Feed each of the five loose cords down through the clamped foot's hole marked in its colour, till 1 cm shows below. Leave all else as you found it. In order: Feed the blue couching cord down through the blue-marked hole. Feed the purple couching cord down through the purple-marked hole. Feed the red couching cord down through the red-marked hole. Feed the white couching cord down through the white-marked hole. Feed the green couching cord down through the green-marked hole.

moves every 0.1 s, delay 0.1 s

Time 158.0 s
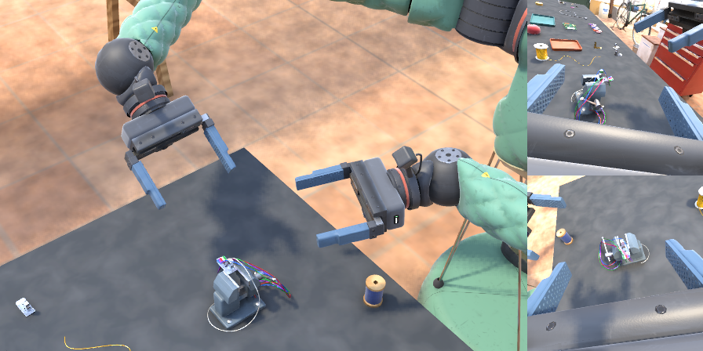C543 R477692445553551432418507443110e484674603 L516698438403511478478500598110e655672360

hold
hold
hold
hold
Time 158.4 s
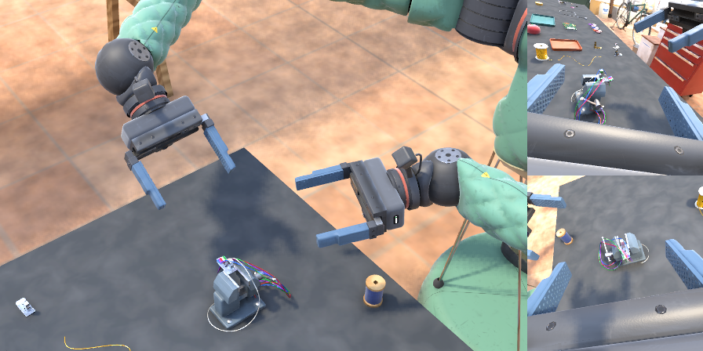C543 R476693445553551432418507443110e484674603 L516698438403511478478500598110e655672360

done
